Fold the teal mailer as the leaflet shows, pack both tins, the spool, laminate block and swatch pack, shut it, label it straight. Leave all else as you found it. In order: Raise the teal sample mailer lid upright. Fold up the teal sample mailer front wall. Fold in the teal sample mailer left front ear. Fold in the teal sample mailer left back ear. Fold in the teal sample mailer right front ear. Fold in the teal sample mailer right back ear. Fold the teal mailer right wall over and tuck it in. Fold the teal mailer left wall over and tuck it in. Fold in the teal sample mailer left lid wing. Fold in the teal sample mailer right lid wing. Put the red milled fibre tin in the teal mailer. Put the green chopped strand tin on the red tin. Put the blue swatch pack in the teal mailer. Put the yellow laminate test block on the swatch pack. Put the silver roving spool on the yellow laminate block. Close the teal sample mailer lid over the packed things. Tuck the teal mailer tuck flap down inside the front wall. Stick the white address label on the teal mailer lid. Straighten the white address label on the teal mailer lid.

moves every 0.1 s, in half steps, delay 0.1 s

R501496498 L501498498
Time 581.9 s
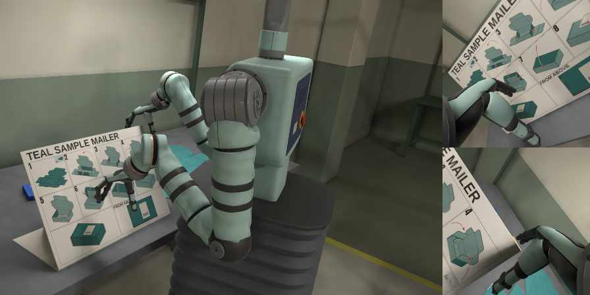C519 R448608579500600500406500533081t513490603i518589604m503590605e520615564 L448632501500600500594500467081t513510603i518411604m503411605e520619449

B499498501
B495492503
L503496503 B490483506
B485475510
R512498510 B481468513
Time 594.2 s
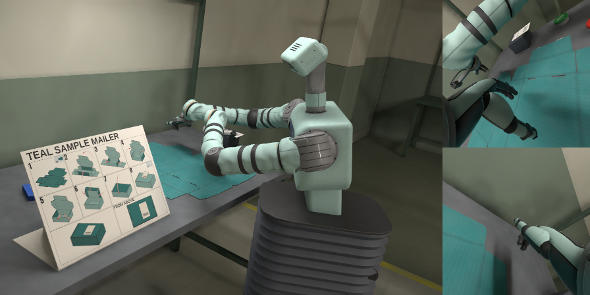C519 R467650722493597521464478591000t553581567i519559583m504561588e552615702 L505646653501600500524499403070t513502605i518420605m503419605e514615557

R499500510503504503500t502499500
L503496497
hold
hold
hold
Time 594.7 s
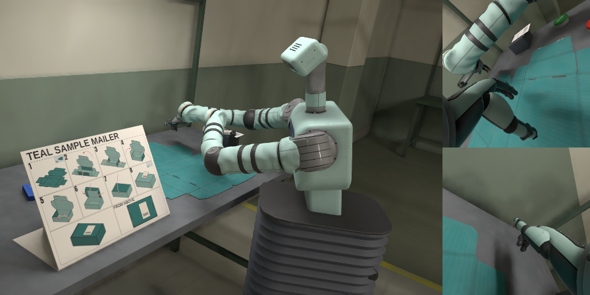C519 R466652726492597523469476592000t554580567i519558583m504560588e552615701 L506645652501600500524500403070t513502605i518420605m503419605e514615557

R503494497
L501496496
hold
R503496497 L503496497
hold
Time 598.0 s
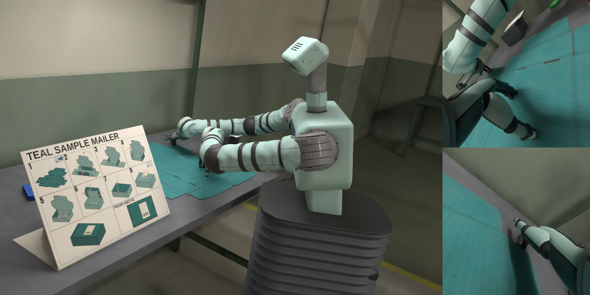C519 R468668721496599514466486593000t554580567i519558583m504566590e552621698 L505662653500600501525501403070t513503604i518420605m504420605e513613556

R503486497463500487500m500491498
R503484497463500487500m499490497
R501484498465500489500m499489496 Lt501497501
R501484498466500487500m499488495 Lt501496501m501498502
R500486497474502491500m499489495
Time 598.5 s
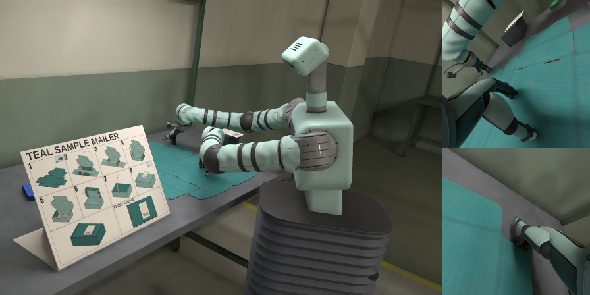C519 R468665720507598481467521592000t554580567i519558583m504564589e547616697 L505663653500600502525502403071t513504604i518420605m504421605e513613556

R500492494m500490496 Lt501495501m500497502
Rm500490497
R502496494500500500500
Rm500490498 Lt501494501m500496502
R502498491
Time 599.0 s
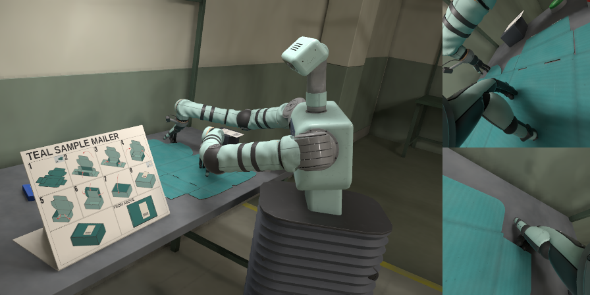C519 R468664720510596473468529590000t554580567i519558583m504561587e545615697 L505662653500600502525502403071t513504604i518420605m504421605e512613556

R500492494494500498500m500491499
R497480500482500493500 Lt501494501m500495502
R498468499480500493500 Lt501493501
R501464496483500496500
R504462493490500497500
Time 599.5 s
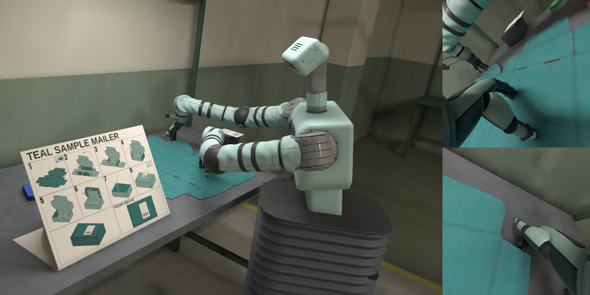C519 R468659721514591462469541586000t554580567i519558583m504558587e540610695 L505662653500600502525502403070t513503604i518420605m504420605e513613556

R506458490493500496500m500496499 L501520498
R510456488
R513454485m501498500 Lt502493501m499495501
R519450484m501498501e520488522
R524446481m501499501e526484525 Lm499494501
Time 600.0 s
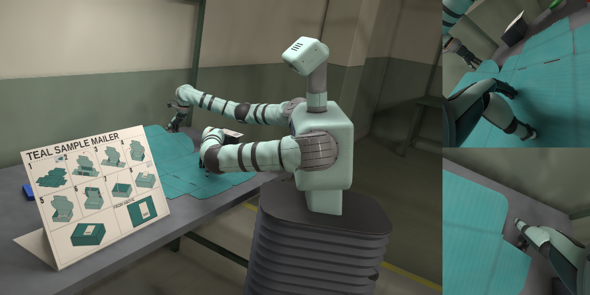C519 R471647718516589458470545584000t554580567i519558583m504557587e543607699 L505662653500600502525502403070t512503604i518420605m504420605e512613556

R532440475497500500500m500499502
R540434468m500500501 Lt502492501
R547432466503500500500
R552434463507500501500m499500500
R559438458509500502500m499500499
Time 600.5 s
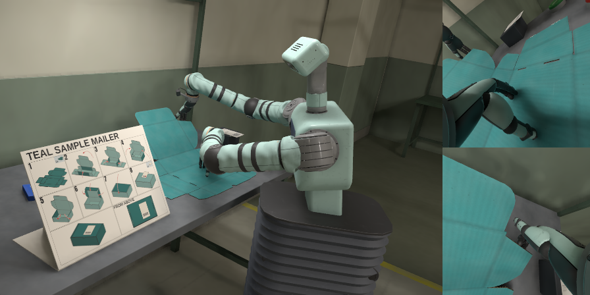C519 R481631711514591460469542585000t554580567i519559583m505559589e556600708 L505662653500600502525502403070t512502604i518420605m503420605e513613556

R564446455507500501500m499500499
R569454453503500500500m500500499
R570462452m500500499e555446518
R571470450498500499500e555448513 Lm500494501
R574480450e560446506
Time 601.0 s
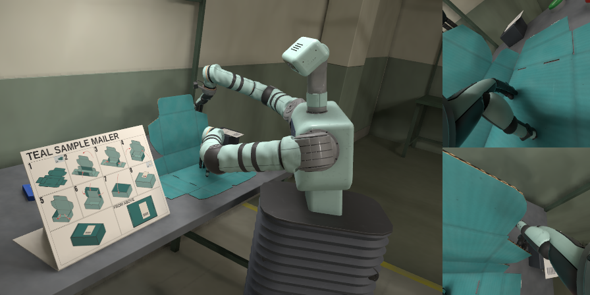C519 R499619698512593466468536588000t554580567i519559583m504560588e573584714 L505662653500600501525502403070t512502604i518420605m503419605e512613556

R574490450
R573498451
R569508453e548454493 Lt503492501m500494502
R563514454e534508503
R546512471
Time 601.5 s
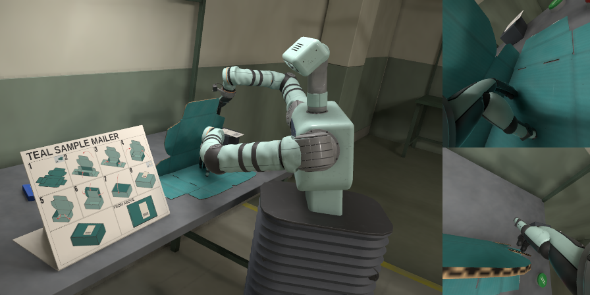C519 R519618684512593466468536588000t554580567i519559583m504560588e587574714 L505662653500600501525502403070t512502604i518420605m503419605e513613556

R519506490m500500501
hold
hold
hold
R502498501 Lm500495501
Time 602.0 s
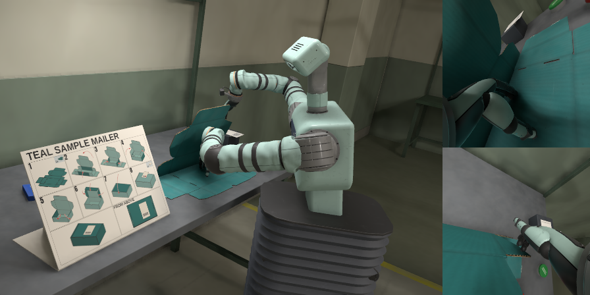C519 R523620681513593465469537587000t554580567i519559583m504560588e588576715 L505662653500600502525502403070t513502604i518420605m504419606e513613556

R500500503
R499502504
hold
hold
R496498505m500501500 Lt503493501
R473492519
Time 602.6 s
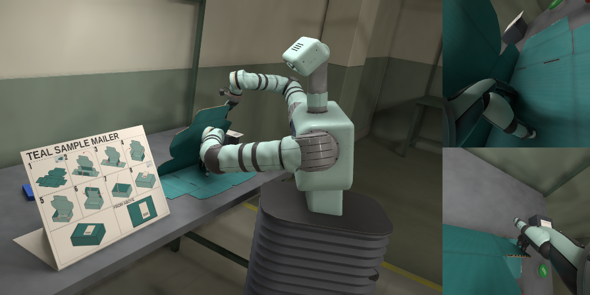C519 R523620681513593465469537587000t554580567i519559583m504560588e588576715 L505662653500600502525502403070t513502604i518420605m504419605e513613556

R450486537e475466492 Lm500495500
R441484545e464500499
R445490540e459534505
R450498534m500499500 Lm500495501
R453500534
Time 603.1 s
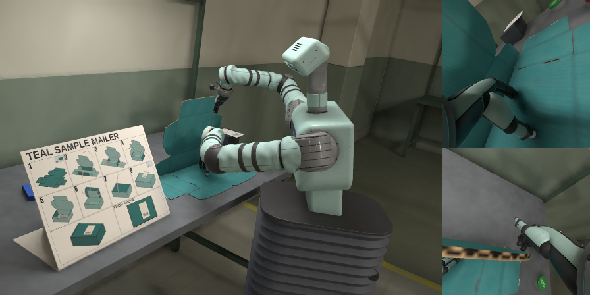C519 R510617691513592464469538587000t554580567i519559583m504562588e579577715 L505663653500600501525501403070t513502604i518420605m504419605e513613557

R455502535
R456508536
R456514539m501499499
R458516540
R461518546e465544491 Lm499495502
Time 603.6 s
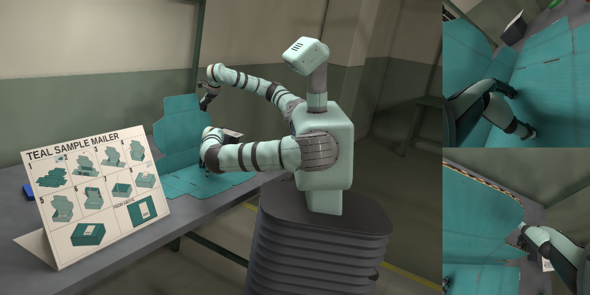C519 R498619701514592464469538587000t554580567i519559583m505561588e569587714 L505663653500600501525501403070t513502604i518420605m504419605e513613557

R470522563m500499500
R485524576500500500500
R506518573m499500500
R518510560500500500500
R514504533
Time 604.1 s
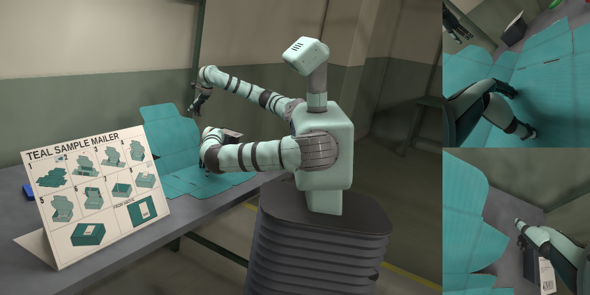C519 R494624718514592464469539587000t554580567i519559583m504560588e568593713 L505662653500600501525501403070t513502604i518420605m503419605e513613556

hold
Lt503492501
hold
hold
R508512499498498514500e527524505 L499486489497496497500t503493501i500499500m500494501
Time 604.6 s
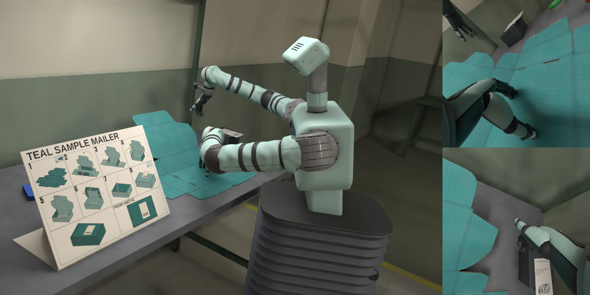C519 R495625721514592464469539587000t554580567i519559583m504560588e569593713 L505662653500600502525502403070t512502604i518420605m503419605e513613556

R517522496495494527500 L495456475498492496500t503498502i500496501m500489501
R523520491496492533500 L492442451500482494500t500507500i500496500m500495499
R524516487497492534500 L488450424501474493500t498509499i500497500m500501499
R524518487497492534500 L486456412504470493500
R522522490496494533500 L483458412505470491500t498504499
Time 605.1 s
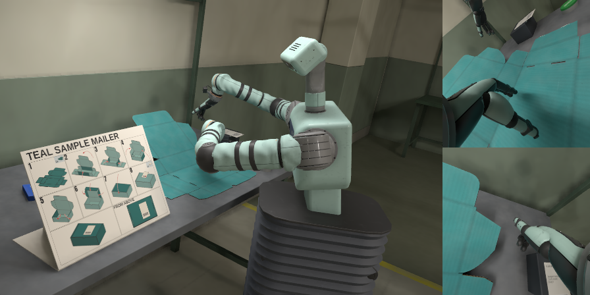C519 R498630719491592461454531583000t554580567i519559583m504560588e587606714 L502652641504600502540501408077t514504605i518416606m503412605e505609541

R521526491494494532500 L480462415502470491500m500501500
R519528493494492532500 L482464422502472491500
R522526493496492533500 L492476451500482494500
R522524490496492533500e537590447 L500490482
R521526491496492533500
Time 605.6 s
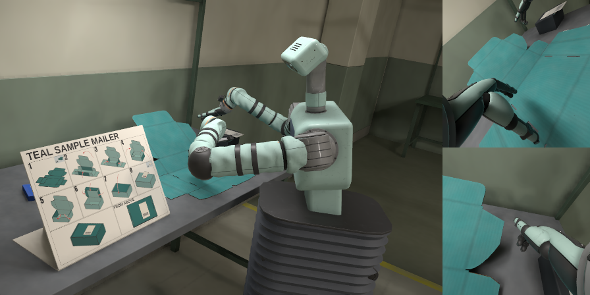C519 R503637717466583456440517578000t554580567i519559583m504560588e601629704 L499644623509599507559500419080t513507604i518415605m503414605e502606527

R519528493496492533500 L501498498500500500500
R519526490496492533500
R519522490497494531500
R511512493497498519500
R505504497
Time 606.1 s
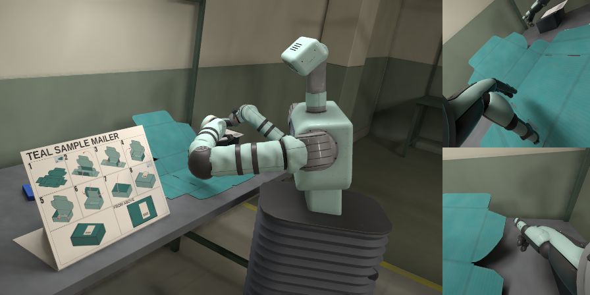C519 R508644716446568450433501574000t554580567i519559583m504560588e608645689 L499644623509599506559500419081t513507604i518415605m503414605e502606527

R501500498499500502500
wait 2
R503496497
hold
Rt502498501i499500502
Rt510482512i499505512m500503504
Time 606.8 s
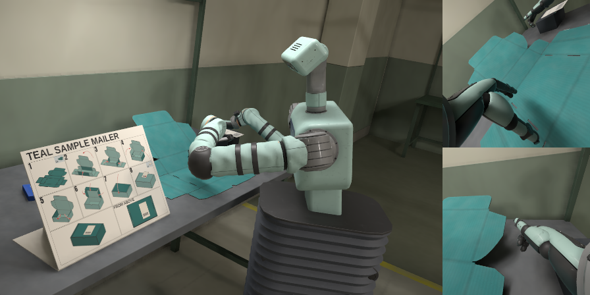C519 R508644715445567450433500574000t554580567i519559584m504560588e608645689 L499644623509599506559500419081t513507604i518415605m503414605e502606527

Rt505455528i499517521m500512512
Rt481432535i499527517m500519514
Rt452427525i499523507m500525512
Rt458450511
Rt471473500i500504499
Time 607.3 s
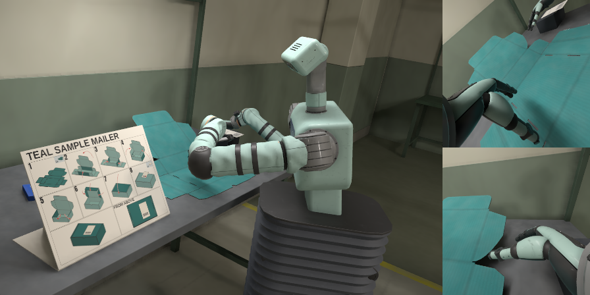C519 R508644715445567450433500574074t526501606i518588604m504586605e608645689 L499644623509599506559500419081t513507604i518415605m503414605e502606527

Rt489489497
Rt494495498
hold
R500496497 L501496496
R497496495500498500500t499500500 L500496494 B499499498
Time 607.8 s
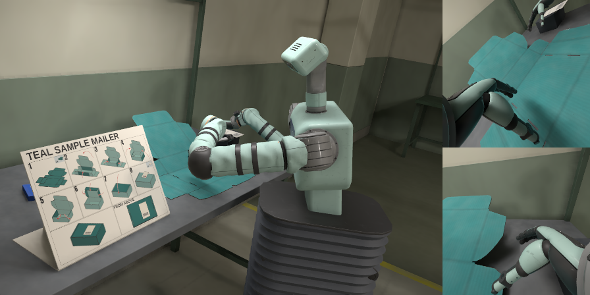C519 R508644715445567450433500574081t513489603i518589604m504589605e608645689 L499644623509599506559500419081t513507604i518415605m503414605e502606527

R492496491 L496498492500498500500 B499499496
R486496488500498500500 L495498488 B499499495
R482496484502496501500 L491498482500496500500 B498498493
R477496481502496501500 L488498480 B497498491
R474496478500496500500 L490496478500496500500 B496498489
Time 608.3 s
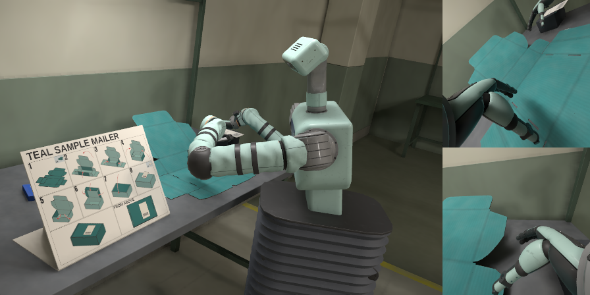C519 R507644715445567450432500573081t513490603i518589604m504589605e608646690 L498645623509599506559500419081t513507604i518415605m503414605e502606527

R470496474500494500500 L486496473500494500500 B496497487
R465496473500494500500e465506501 L485496469500494500500 B496496486
R461496472500494500500e460508500 L482498469500494500500 B495496485
R458498467500494500500 L480498465500492500500 B495496484
R454496464500492500500 L480496462500492500500 B495495482
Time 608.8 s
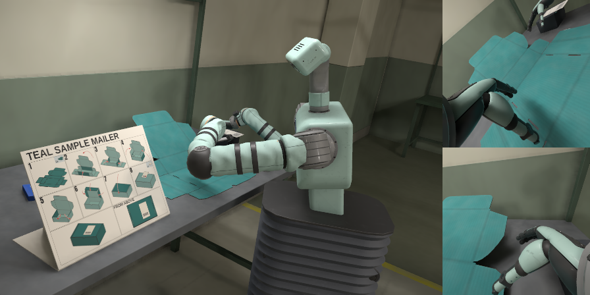C519 R507644715446567449432501573081t513490603i518589604m504589605e608647693 L498644622509599506560500420081t513507604i518415605m503414605e501606526

R451494461500492500500 L477498459500492500500 B494495480
R451496461500492500500 L477498459500492500500 B493495480
R448496459502492501500 L477496457500492500500 B493495479
R445494456502492501500 L475496452500490500500 B493495478
R443494456500490500500e443504493 L473498451500490500500 B493495477
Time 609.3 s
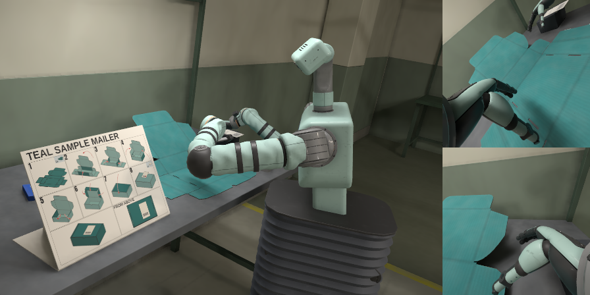C519 R507644714446567450432500573081t513490603i518589604m504589605e609647695 L498644622509599507560500420081t513507604i518415605m503414605e501605526

R441496455500490500500 L473498451500490500500 B493494477
R441496455500490500500 L472498453500490500500 B493494477
R441496455499490502500 L472496453500490500500 B493494476
R441496452500492503500 L473496451500492500500 B493494476
R441496452502492501500 L472498450497490500500 B493494476
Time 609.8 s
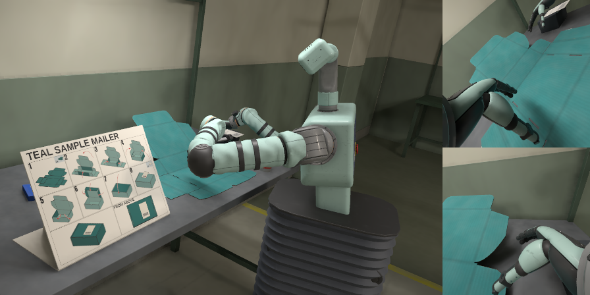C519 R506644714446567449432500573081t513490603i518589604m504589605e609647696 L498644622509599507560500420081t513507604i518415605m503414605e502604525

R441494455500490500500 L472498450499490502500 B493494477
R441494455500490500500 L473496451500490500500 B492494477
R444496455500492500500e443498483 L474498454500490500500 B492495477
R448496456500492500500 L475496455500492500500 B493495478
R447496458502492501500 L475498455500492500500 B494495479
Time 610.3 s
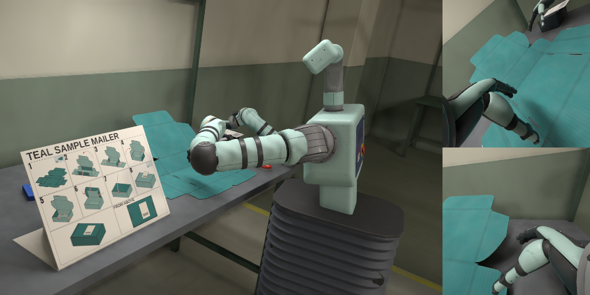C519 R506644714446567449431501573081t513490603i518589604m504589605e609646696 L498644621509599507560500420081t513507604i518415605m503414605e503601525

R449496462502492501500 L475498458500492500500 B494495480
R452496464500492500500 L477498459500492500500 B494495481
R456496465500492500500 L480496462500492500500 B494495482
R462496468500494500500 L482496466500492500500 B495496483
R463496469500494500500 L485498469499494502500 B495496484
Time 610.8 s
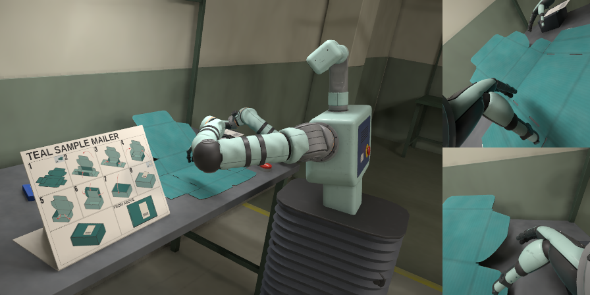C519 R506644714447567449431501573081t513490603i518589604m504589605e610644695 L498644621509599507561500420081t513507604i518415605m503414605e505599524

R464496472502494501500 L485498471500494500500 B496496486
R470496477502496501500 L487496476 B496497488
R474496481500496500500 L487498478498496499500 B497498489
R479496482500496500500 L490498481500496500500 B497498491
R483496486 L492496485499496502500 B498498493
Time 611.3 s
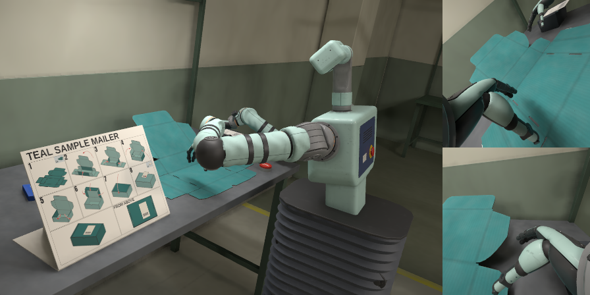C519 R505644714447567449431500572081t513490603i518589604m504589605e610641695 L498644621509599507560500420081t513507604i518415605m503414605e507597524

R489498488500498500500 L496496489 B498498494
R494498492 L498498493 B499499496
R498496496
hold
hold
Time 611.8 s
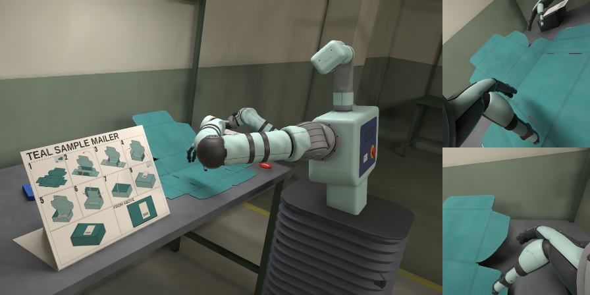C519 R505644714447567449431500573081t513490603i518589604m504589605e610641694 L498644621509599506560500420081t513507604i518415605m503414605e507596525

hold
hold
R501502498 L510504495512496492500
R498506499500502500500 L516512490523490483500
R498506499500504500500 L519514487525488479500
R498506499 L519514490528488479500
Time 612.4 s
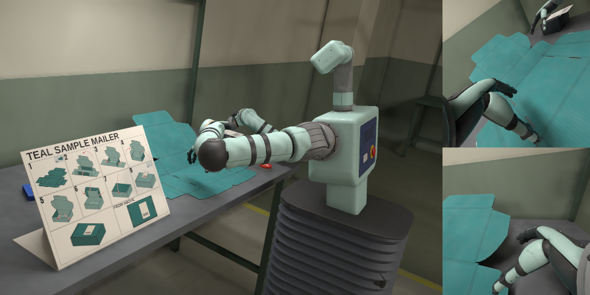C519 R505645714446567449432501573081t513490603i518589604m504589605e610641694 L500646620517597517564503423081t513507604i518414605m503414605e510599519

R497508500500502500500 L519514490528490479500
R497508500500504500500 L521516491528490479500
R498508499 L519516490528488479500
R498508499500502503500 L519516490527488478500
R499508502500502503500 L521516491525488479500
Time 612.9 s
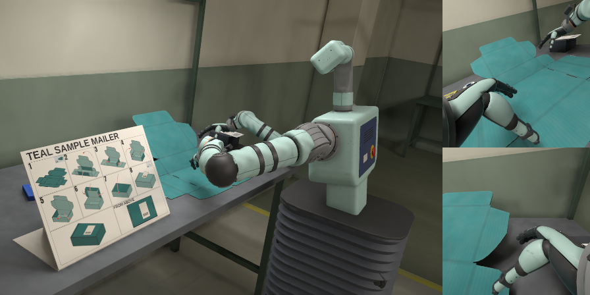C519 R503648714445567451434500575081t513490603i518589604m504589605e610642692 L505651618532584544573508432081t512507604i518414605m503414605e517606509

R499508502500504500500 L521520491527488481500
R498508499 L518530491524490484500
R498508499500502500500 L514538493519492487500
R499508502500504500500 L510536498509496492500
R499508502 L506528500
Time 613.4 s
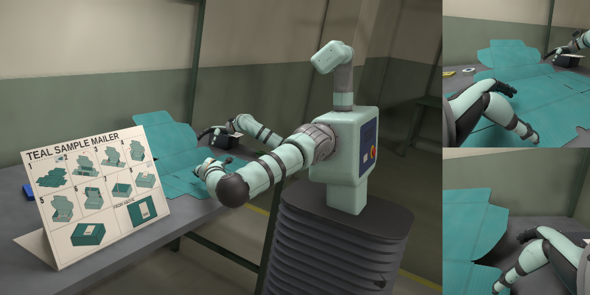C519 R502652714443567452436500577081t513490603i518589604m504589605e609643691 L509659617539567563580509441081t512507604i518414605m503414605e525617505

R498508499499502502500 L503520500
R497506497 L503514500500500500500
R489506488502502501500 L503510500t499499500
R479504475 L503512500t498496501m499502500
R470500461500500500500 L503512503t497492502i500504501m499504501
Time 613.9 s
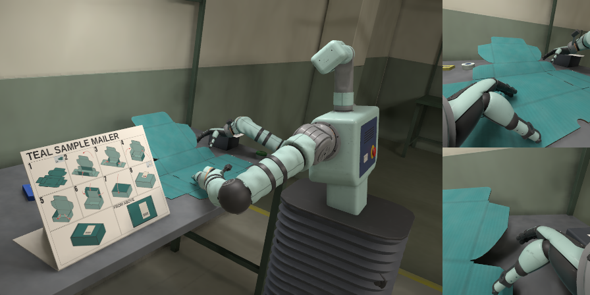C519 R500654712442567454437500578081t513490603i518589604m504589605e607643688 L509662617539566564580509441081t517508604i518414605m505413605e525618505

R468496454500496500500 L503510503t496491502
R472490455497488503500 Lt495493502i500502501
R481486463495482506500 Lm497504501
R491488477496486505500 Lt494495501
Lt494495501
